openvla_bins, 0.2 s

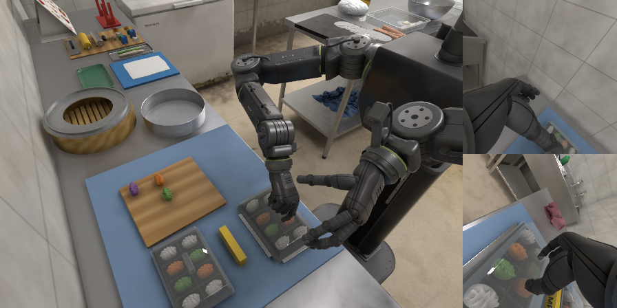R 119 146 693, -28 77 57, 53 62 -59, 25, tips 12 13 105, 13 65 105, 6 38 53, -8 36 47, -18 35 43. L 115 82 416, -87 25 42, 5 -81 59, 81, tips 13 10 103, 18 -89 104, 3 -90 105, -11 -90 102, -24 -88 86. Camera 671, 0 -70 -72

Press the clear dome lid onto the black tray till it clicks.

128 128 128 128 128 128 33 128 123 129 127 133 129 128 128 128 128 128 128 128 128 128 128 128 128 128 128 128 255 128 128 128 128 128 128 128 128 128 128 128 128 128 128 128
